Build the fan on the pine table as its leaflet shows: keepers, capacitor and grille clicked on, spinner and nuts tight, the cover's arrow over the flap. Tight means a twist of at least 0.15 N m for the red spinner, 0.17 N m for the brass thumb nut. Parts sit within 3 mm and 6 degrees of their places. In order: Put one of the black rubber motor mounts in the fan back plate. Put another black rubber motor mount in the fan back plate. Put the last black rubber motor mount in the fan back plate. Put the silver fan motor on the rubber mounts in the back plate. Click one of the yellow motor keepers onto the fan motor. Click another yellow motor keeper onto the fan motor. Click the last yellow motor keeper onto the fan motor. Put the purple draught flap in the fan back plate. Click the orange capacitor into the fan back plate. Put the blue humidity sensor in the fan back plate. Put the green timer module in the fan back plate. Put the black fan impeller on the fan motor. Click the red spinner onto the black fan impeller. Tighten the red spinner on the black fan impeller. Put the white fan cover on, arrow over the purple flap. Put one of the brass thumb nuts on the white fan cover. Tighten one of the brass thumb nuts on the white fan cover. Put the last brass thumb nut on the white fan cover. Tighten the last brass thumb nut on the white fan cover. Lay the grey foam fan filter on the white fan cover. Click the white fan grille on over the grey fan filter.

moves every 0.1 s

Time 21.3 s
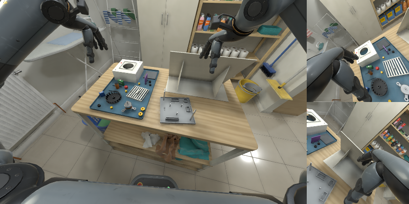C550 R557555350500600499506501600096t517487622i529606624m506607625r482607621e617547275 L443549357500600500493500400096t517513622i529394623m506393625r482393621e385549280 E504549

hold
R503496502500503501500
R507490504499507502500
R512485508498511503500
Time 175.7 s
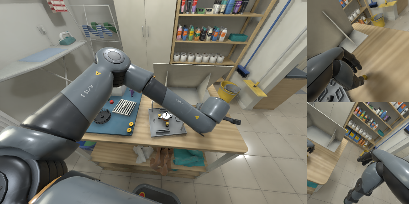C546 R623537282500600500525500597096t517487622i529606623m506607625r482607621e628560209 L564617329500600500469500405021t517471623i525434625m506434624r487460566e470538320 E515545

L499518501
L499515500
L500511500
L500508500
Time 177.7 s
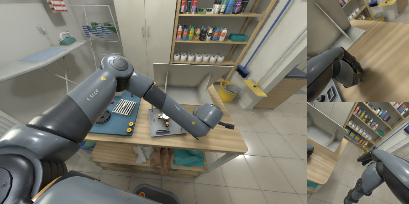C546 R623537282500600500525500597096t517487622i529606623m506607625r482607621e628560209 L564625329500600500469500405005t517464623i524443625m506442625r487460562e471543321 E515545

Lr500500497
L500499500m500509496
L500491500
L498482500500499500500r500499497
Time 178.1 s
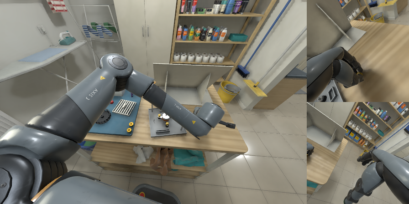C546 R623537282500600500525500597096t517487622i529606623m506607625r482607621e628560209 L564622329500600500469500405005t517464623i524443625m506442625r487460560e471542321 E515545

L488481503500494500500
L477485507500489500500e485487502
L466488512500486501500t502483494i499510496r500499499e478487503
L459490514500483501500t502481493i499511496m500510495e474490503
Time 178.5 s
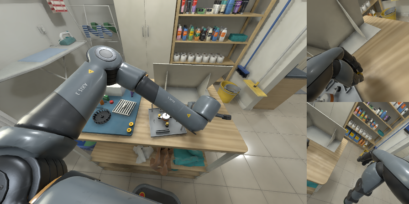C546 R623537282500600500525500597096t517487622i529606623m506607625r482607621e628560209 L552616333500600500486500401005t517464623i524443625m506442625r487458557e464537322 E515545

L456491515500482500500t502479491i499512495m500511494r500499499e470493503
L455492515500482500500t502478491i499512495m500512494e472493501
L458495514500483501500e474493500
L462497513500484501500
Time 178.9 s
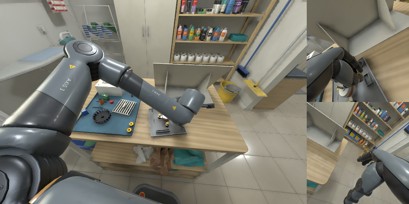C546 R623536282500600500525500597096t517487622i529606623m506607625r482607621e628560209 L534612339501600501513500401004t516464623i524444625m506442624r486458556e452534322 E515545

L472500510499487501500
L482503506499491501500
L491503503t503480493i499511496m500510495
Lt502485495i499508497m500508496
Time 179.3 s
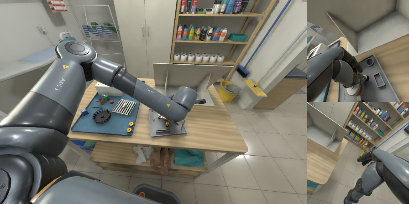C546 R623537282500600500525500597096t517487622i529606623m506607625r482607621e628559209 L527613341500600500524500403005t516464623i524444625m506442624r486458556e446534322 E515545

hold
L500500500
L500500500501499500500
L499503500501499498500
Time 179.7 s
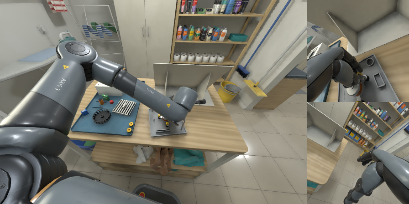C546 R623537282500600500525500597096t517487622i529606623m506607625r482607621e628559209 L527613341500600501524500403005t516465623i524444625m506442624r486458556e447534322 E515545

L499507500501500497500
L500507500501500497500
L500506500501500498500
L500506500
